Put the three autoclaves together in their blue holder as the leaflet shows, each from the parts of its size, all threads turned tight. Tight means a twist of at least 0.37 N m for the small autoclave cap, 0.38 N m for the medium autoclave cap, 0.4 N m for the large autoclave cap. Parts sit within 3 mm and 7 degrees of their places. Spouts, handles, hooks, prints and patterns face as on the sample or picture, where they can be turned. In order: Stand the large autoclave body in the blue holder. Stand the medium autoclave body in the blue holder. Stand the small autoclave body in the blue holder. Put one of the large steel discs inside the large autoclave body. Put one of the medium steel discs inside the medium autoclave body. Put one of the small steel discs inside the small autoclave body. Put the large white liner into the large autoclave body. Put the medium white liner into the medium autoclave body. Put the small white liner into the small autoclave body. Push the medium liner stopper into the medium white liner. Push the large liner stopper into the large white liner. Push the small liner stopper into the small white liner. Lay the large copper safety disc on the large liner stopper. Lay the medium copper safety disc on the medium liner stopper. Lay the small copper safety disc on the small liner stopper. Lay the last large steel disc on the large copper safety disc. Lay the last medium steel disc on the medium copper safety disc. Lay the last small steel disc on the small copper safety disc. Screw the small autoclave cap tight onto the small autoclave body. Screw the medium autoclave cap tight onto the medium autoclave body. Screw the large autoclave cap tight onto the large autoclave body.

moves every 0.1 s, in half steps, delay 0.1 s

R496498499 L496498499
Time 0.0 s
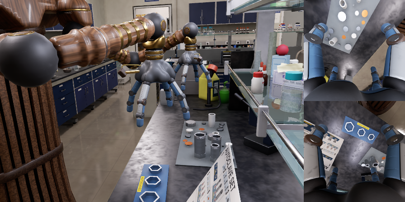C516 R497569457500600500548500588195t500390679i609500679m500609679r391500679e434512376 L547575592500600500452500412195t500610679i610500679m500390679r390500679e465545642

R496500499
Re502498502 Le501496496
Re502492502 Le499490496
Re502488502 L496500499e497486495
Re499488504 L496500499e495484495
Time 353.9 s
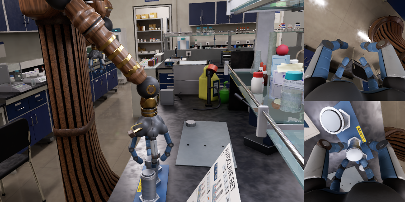C516 R491621471500600500466500594066t500457678i543500679m500543678r457500679e427469462 L378581789500600500592500461059t500540679i539500678m500461678r461500678e323551711

R500498503499410498500
R501498502499408498500e510490503
R500500503498408501500
R500498503498410501500
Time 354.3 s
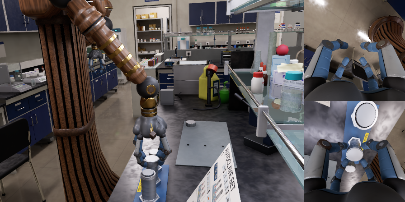C516 R491621471500600500413500549066t500457678i543500679m500543678r457500679e430467463 L377581789500600500592500461059t500540679i539500678m500461678r461500678e323551711

R500498503500410500500e507492502
R501498502500436500500
R501498502
R498498501500496500500
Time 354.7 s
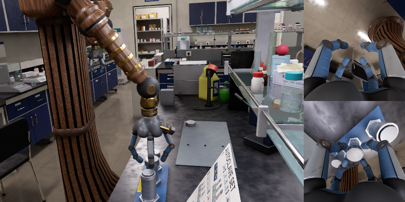C516 R491621471500600500400500497066t500457678i543500679m500543678r457500679e431466463 L378581789500600500592500461059t500540679i539500678m500461678r461500678e323551711

hold
hold
R501498502500504500500i499500500r502500500e493506498
R501498502500506500500t500504501i495500500m500496501r506500500e485512496
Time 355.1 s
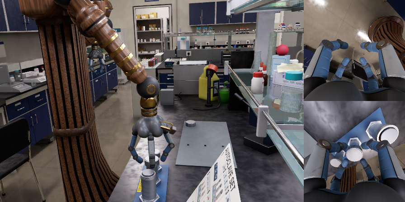C516 R491621471500600500400500497066t500457678i543500679m500543678r457500679e430467463 L378581789500600500592500461059t500540679i539500678m500461678r461500678e323551711

R500500503500506500500i495500500e482514496
R500500503500508500500t500504500i495500500m500495500r506500500e479518496
R500498503500520500500t500506500i495500500m500494500r506500500
R501498502500536500500t500506500i495500500m500494500r506500500e506496501
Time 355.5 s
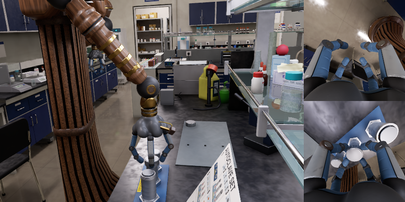C516 R491621471500600500400500504057t500462679i538500679m500538679r463500679e426470462 L378581789500600500592500461059t500540679i539500678m500461678r461500678e323551711

R501500502500560500500t500505500i499500500m500494500r506500500
R501502502500580500500t500506497i491501496m499491496r510500496e500500500
R500502503500590500500t500516492i475501488m499475488r525499487
R500502503498592501500t500526485i461501478m499462477r538499476
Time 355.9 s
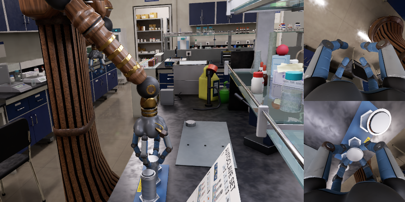C516 R491621471500600500414500551050t500466679i536499679m501535679r466501680e426470462 L378582789500600500592500461059t500540679i539500678m500461678r461500678e323552711

R501502502500592500500t500529483i458501474m499459474r541500473
R500500503500592500500t500528484e490510497
R500500503500592500500i459501475m500460475r540499474
R500500503500592500500e489508498
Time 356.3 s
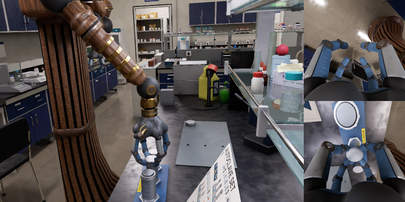C516 R491622471500600500469500595047t500467678i535500678m500534678r468501678e424473461 L377581789500600500592500461059t500540679i539500678m500461678r461500678e323551711

R500500503500592500500
R500500503500592500500
R500500503500592500500e486512498
R499500506500590500500
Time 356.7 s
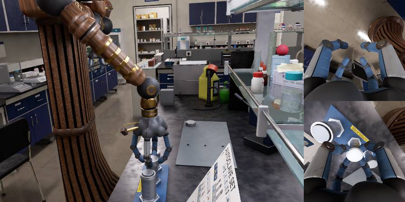C516 R491622470500600500546500589047t500467678i535500678m500534678r468500678e421475461 L378581789500600500592500461059t500540679i539500678m500461678r461500678e323551711

R501500504500590500500e486514498
R501500504500592500500
R501500504502594499500e482516499
R501500504502596499500
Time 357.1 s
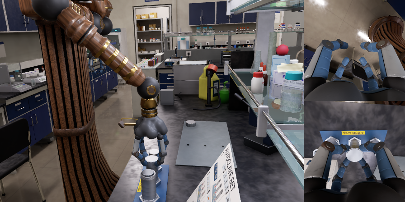C516 R491622470500600500589500545047t500467678i535500678m500534678r468500678e417479461 L377581789500600500592500461059t500540679i539500678m500461678r461500678e323551711

R501500504500596500500m502460475e489518498
R501500504500596500500
R502500503500596500500e484520499
R502500503502596499500
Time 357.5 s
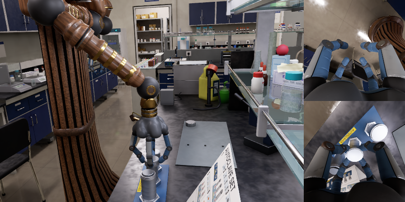C516 R491622470500600500596500473047t500467678i535500678m500534678r468501678e414483461 L377581789500600500592500461059t500540679i539500678m500461678r461500678e323551711

R504500505502596499500e483522500
R504500505500596500500
R502500503500596500500
R502500503499596498500e481524502
